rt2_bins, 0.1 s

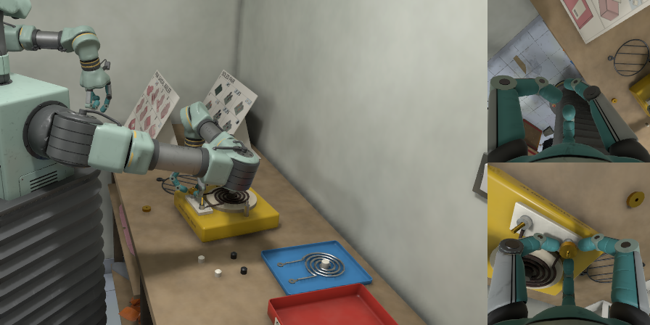R 479 -206 82, 0 0 -100, 51 86 0, 32, tips 0 -24 132, 21 12 133, -21 12 133. L 536 216 239, 26 0 -97, 68 -71 18, 10, tips 0 -1 147, 16 -9 108, -17 -9 108. Base. Camera -585 -945 756, 81 44 -40, 50 -86 8

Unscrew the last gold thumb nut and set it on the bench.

0 128 128 128 128 128 95 198 128 128 128 128 128 128 128 128 128 128 128 128 128 128 128 237 128 128 128 128 128 128 128 128 128 128 128 128
